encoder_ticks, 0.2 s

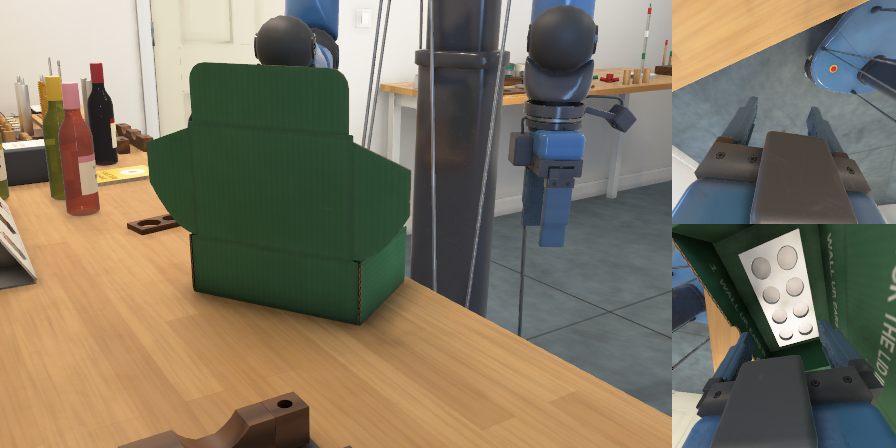R joints -23 9 94 0 -103 -60, 457 -51 95, 1 1 -100, 99 -11 1, 94. L joints 10 -6 114 0 -108 -73, 386 269 109, 0 -1 -100, -89 -45 0, 72. Torso joints 771. Base. Camera 1227 413 371, -85 -43 -30, -46 89 0
1782,2147,3123,2051,880,1360,94,2164,1976,3347,2052,821,1215,72,771,0,0,2048

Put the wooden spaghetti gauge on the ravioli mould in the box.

1812,2116,3181,2050,849,1427,76,2164,1977,3347,2052,821,1215,72,771,0,0,2048
